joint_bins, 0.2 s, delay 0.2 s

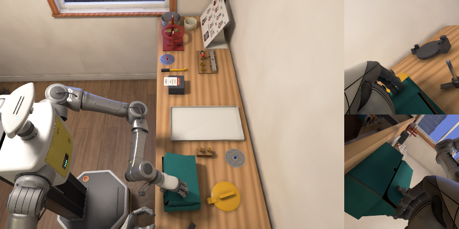R joints -20 43 -18 122 -4 12 -53, 506 -294 1002, 100 -4 7, 3 100 9, 29, tips 15 28 134, 24 73 135, 7 73 135, -12 75 132. L joints 68 12 -75 98 21 -84 87, 617 -183 1015, 16 -10 -98, -96 20 -18, 86, tips 10 1 134, 25 -101 136, 7 -101 136, -12 -98 131. Torso joints 795. Base. Camera 583 -502 2194, 4 55 -83, 100 -7 0

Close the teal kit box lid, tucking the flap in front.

128 128 128 128 128 128 128 71 128 128 128 128 128 128 128 128 128 128 128 128 125 127 121 128 113 127 132 173 128 128 128 128 129 128 128 128 127 128 128 128 128 128 128 128
